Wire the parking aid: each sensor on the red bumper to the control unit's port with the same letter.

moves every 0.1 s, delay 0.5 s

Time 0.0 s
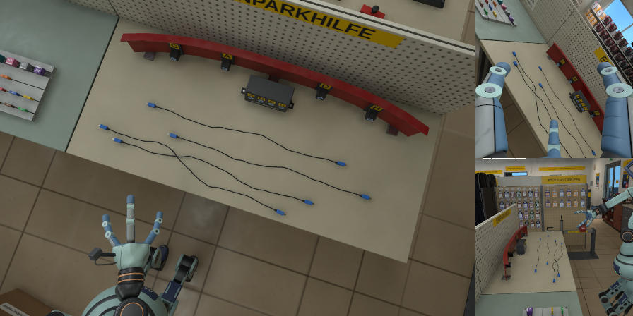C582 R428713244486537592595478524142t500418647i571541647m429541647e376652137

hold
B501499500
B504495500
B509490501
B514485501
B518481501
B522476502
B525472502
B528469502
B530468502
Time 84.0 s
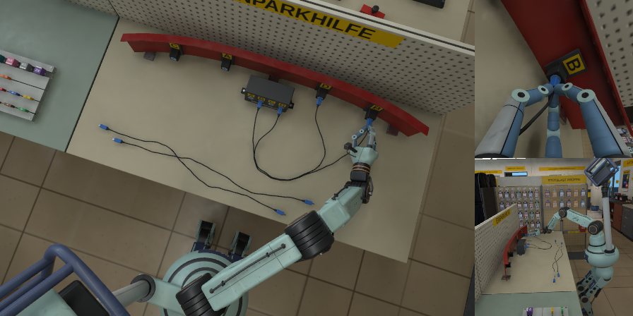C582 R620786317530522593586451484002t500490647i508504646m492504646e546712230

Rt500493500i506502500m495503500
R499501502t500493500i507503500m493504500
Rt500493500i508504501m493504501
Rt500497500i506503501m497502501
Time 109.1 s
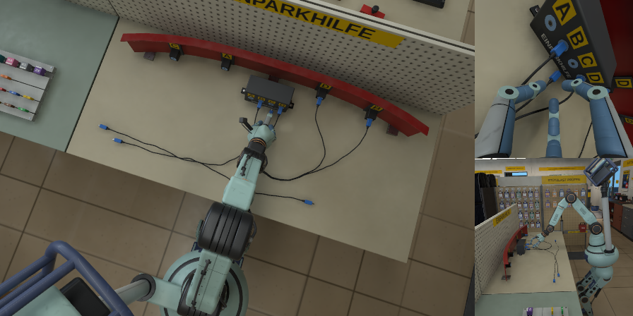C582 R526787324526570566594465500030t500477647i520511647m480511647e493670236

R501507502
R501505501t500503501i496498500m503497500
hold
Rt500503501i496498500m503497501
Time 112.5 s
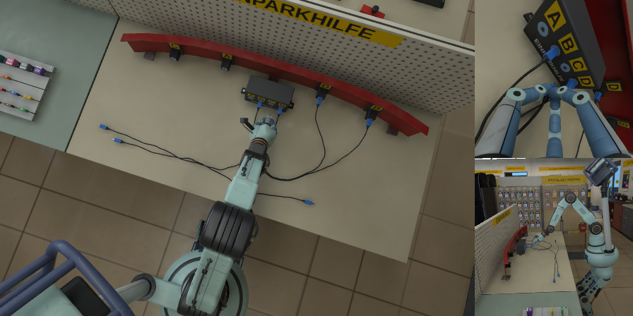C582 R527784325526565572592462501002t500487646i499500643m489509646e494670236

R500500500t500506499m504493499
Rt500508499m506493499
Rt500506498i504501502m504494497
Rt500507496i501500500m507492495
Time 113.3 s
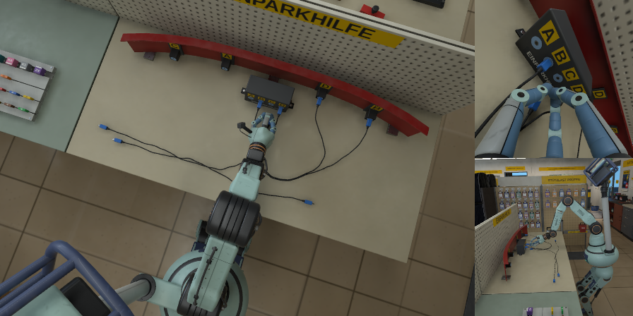C582 R526783329526544586589455496001t500489648i498500644m491509649e496676242

R494487471492498502500t500487499i521513503m488503498
R497490470488497503500
R504499472485496504500i508505501
R508511484484496505500
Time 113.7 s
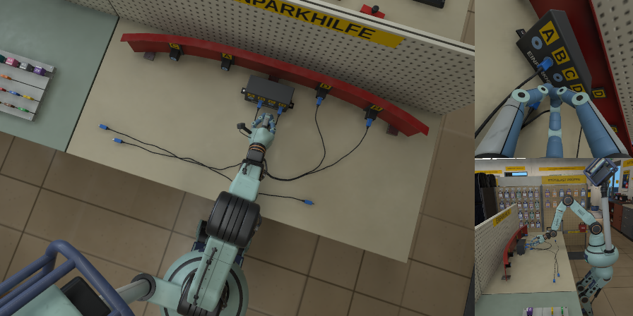C582 R526783328526544586589455496000t500489648i498500643m491508649e496676241

R510522500484496504500m499501500
R507520507488497502500t500501500i501499500
R503510504m501500500
hold
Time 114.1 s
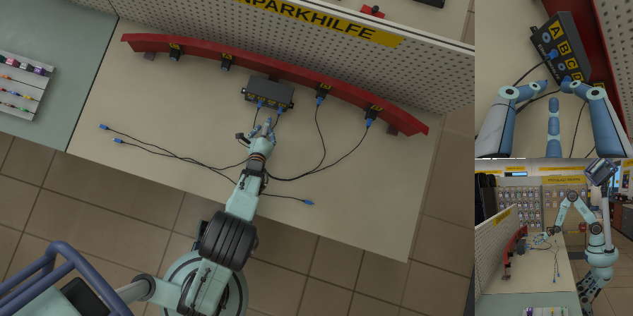C582 R523778315522555580591458505028t500477647i518512646m481511646e494667231

hold
R501501502
R502505512500501500500
R503510521500503501500
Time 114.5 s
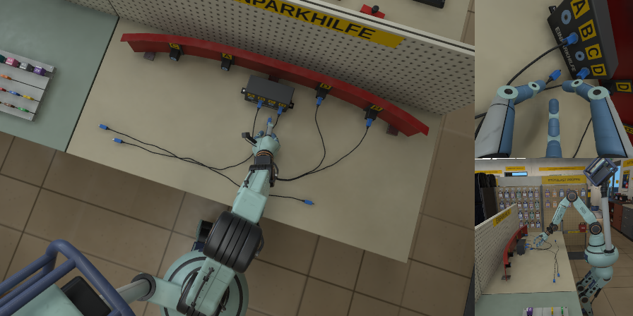C582 R527786314515571569592464517031t500476647i520512646m479512646e496667231

R504513523500503501500
R504514521500502500500
R502513515
R501512508
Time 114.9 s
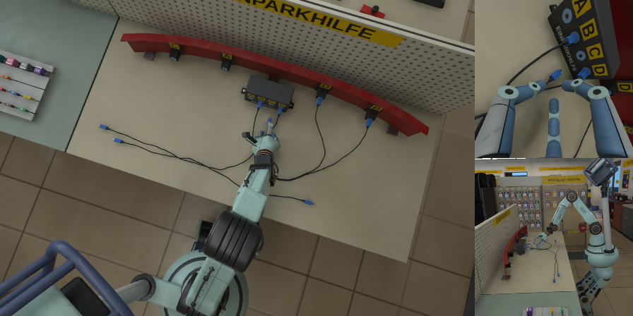C582 R527787315515571569592464516030t500477646i520512646m480512646e496667231

R501508503
Rm497500501
R501505500t500503500i496498500m501497501
Rt500503501
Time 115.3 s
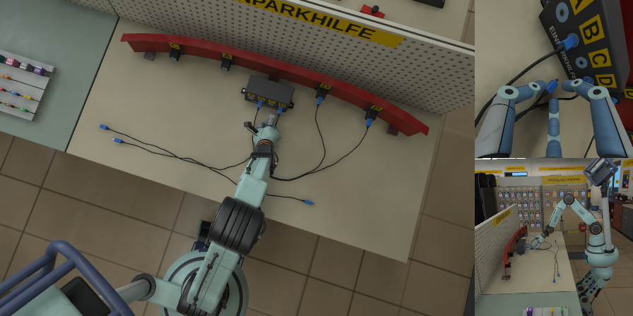C582 R528791323517571568593465514030t500477646i520512646m480512646e498673238

Rt500503501m501497501
Rt500503501i496498500m501496501
R500503501t500503501i496498500m501496501
Rt500503501i496498500m501496501
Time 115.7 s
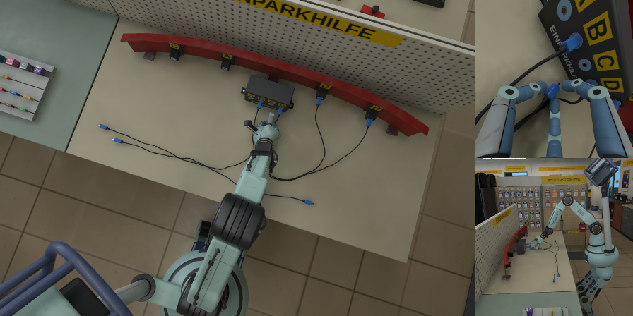C582 R528794325517571569593465513028t500479646i520512646m483512645e499676241

Rt500498501i496498501m497498501
Ri496498500
Ri496497500
Ri495497499
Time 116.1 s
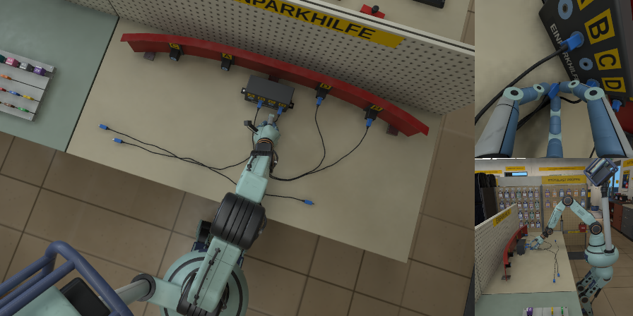C582 R529794325517571569593465513017t500485646i515509646m488511646e499676241

Ri496497500
Ri496497500
Rt500502499i496498498m501496499
Rt500506498i493496495m505494497
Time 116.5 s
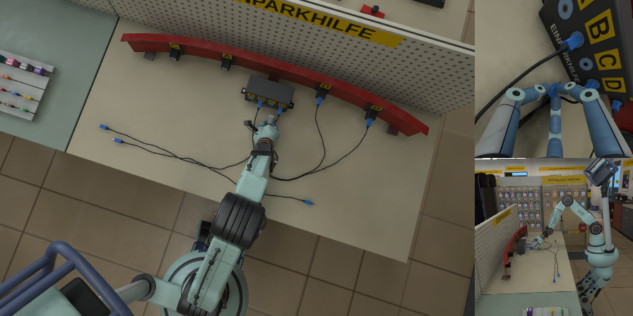C582 R529794325517571569593465513013t500486646i511507647m488511646e499676241

R500502500
R500498499
R499493497t500506498i492495496m506493497
R498488494t500507497i493496496m507493496
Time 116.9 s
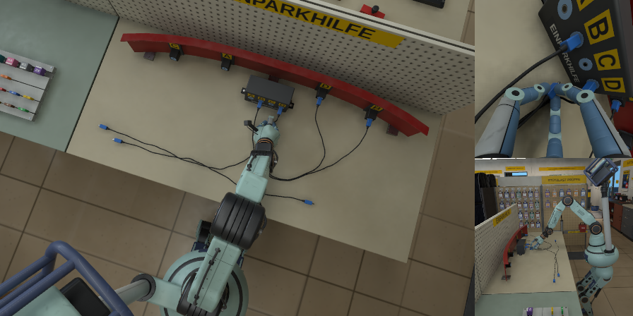C582 R529794325517571569593465513011t500485647i508505647m488510646e499676241

R496485488i494496496m508493495
R494483482t500508496i493496496m509492495
R495487483
R498494492m509492494
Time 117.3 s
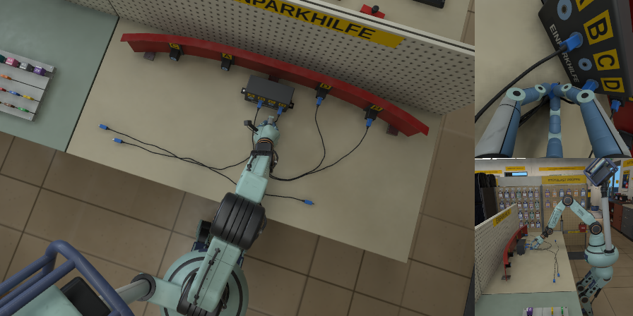C582 R529794325517571569593465513007t500486646i505503645m488510646e499676241

hold
hold
R499500500
hold
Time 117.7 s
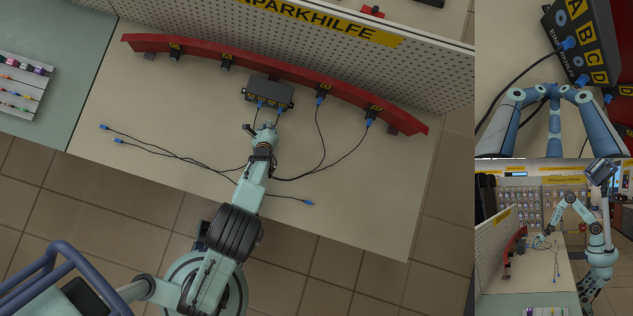C582 R527787319517571569593465513005t500486646i502501644m488509646e496670235

R499498499501501500500t500510495i493496495m511491493
R497490499508501498500t500514493i489493492m516489490
R494482501515502496500t500514492i488493491m516488489
R494487509518502495500
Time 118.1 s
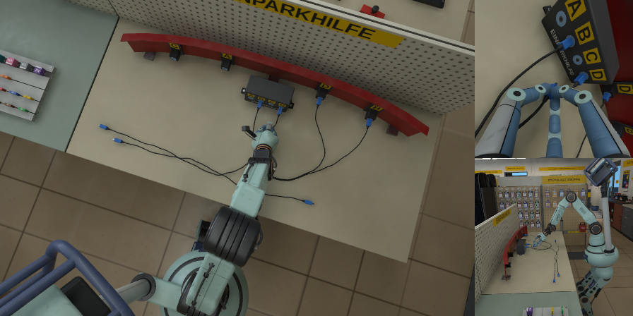C582 R527786319517571568593465513004t500486646i502501644m489509646e496669233

R497499519518502495500
R502507524514502496500t500516491i486492489m518486487
R505508522508501497500t500518490i484491487m521485485
R503505513t500516491i486492489m519486486
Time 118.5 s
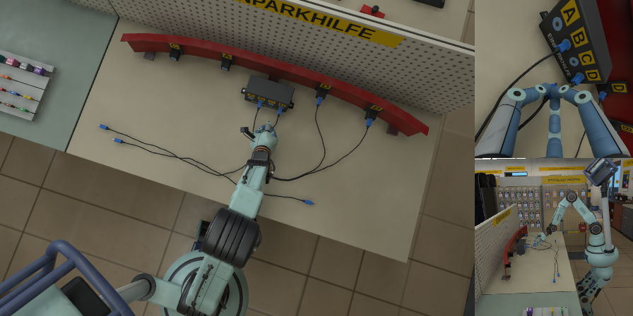C582 R526785318518568571592464511004t500487646i502501643m489509646e495668232

Rt500514492i489493491m517487488
R500500500501500500500i490494492m516487489
hold
R500500500t500514493
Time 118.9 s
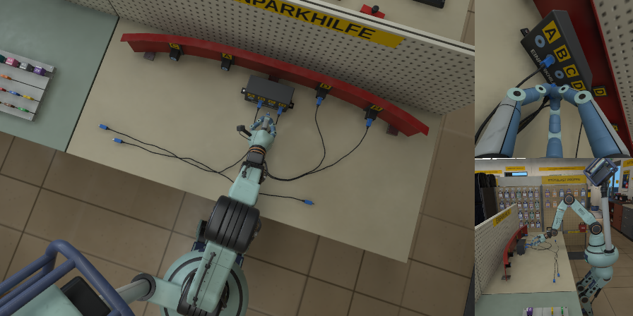C582 R525782327525546585590456497003t500487646i501501643m489509646e496673239

hold
R500500501
R501500506500501500500
R503501511
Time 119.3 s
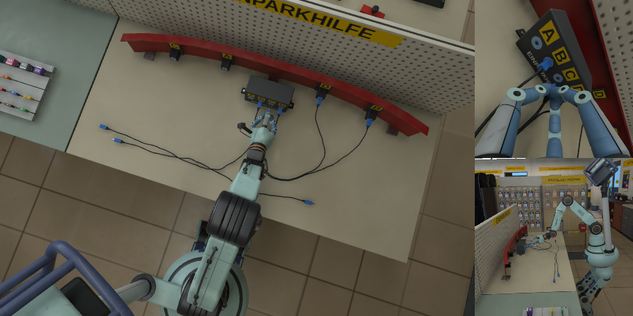C582 R526783329526544586589455496003t500487646i501501643m489509646e497676242

R503501511500501500500
R502501507
R502500505
R502500504
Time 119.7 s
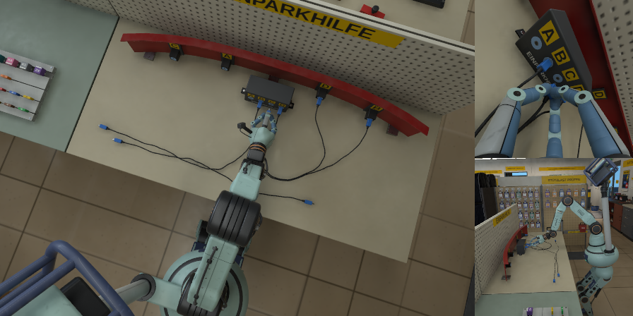C582 R526783329526544586589455496003t500487646i501501643m489509646e497676242

R501500505
R501500505t500515492i489494493m517486488
R502500506t500517490i487493491m519485486
R502501506t500519488i485492488m522483483
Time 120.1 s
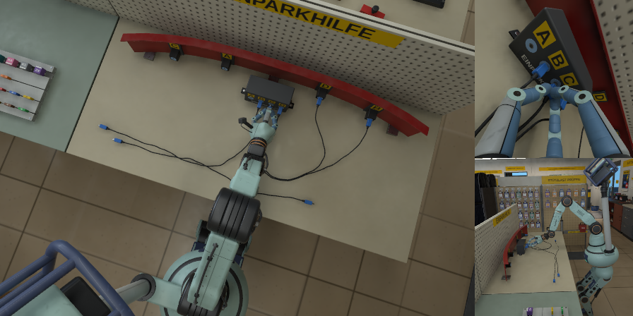C582 R527783333527544586589455495003t500487646i501501643m489509646e496678244

R502502507t500520488i485492488m523483482
R502502508
R502502507
hold
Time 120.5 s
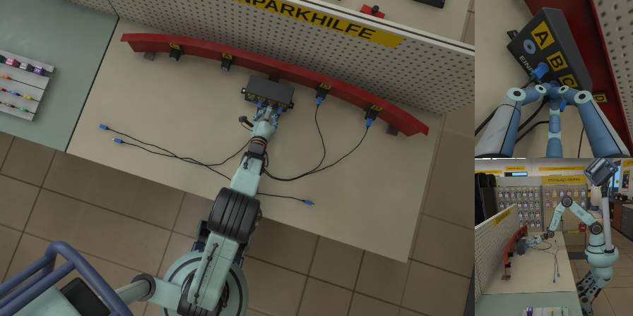C582 R527783334527544586589455495003t500487646i501500642m489508646e497678244

hold
hold
R501502502
R500501500t500515492i489494492m518487487
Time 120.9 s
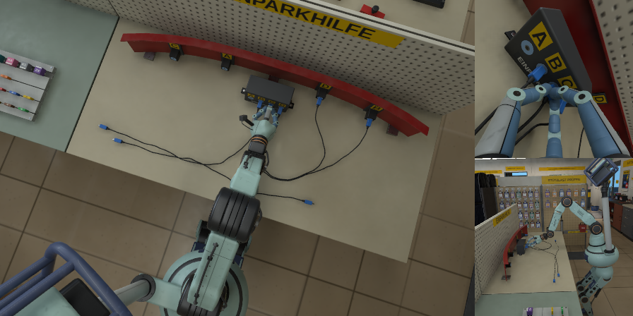C582 R528783336527544586589455495002t500487646i500500642m489508645e497679244

Rt500505498i496498498m507495497
Rt500499500i501500500m499500500
Rt500497500i503502500m497501500
Rt500495500i504503500m496502500
R500501500t500493500i515509502m493503500
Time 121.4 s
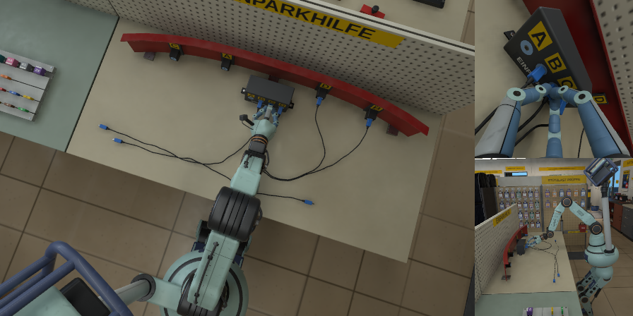C582 R528783336527544586589455495002t500487646i500500642m489508645e497679245

Rt500495500i514508503m492503500
Ri511506503m491503501
Rt500498500i506503502m490503502
Rt500498501m490503503
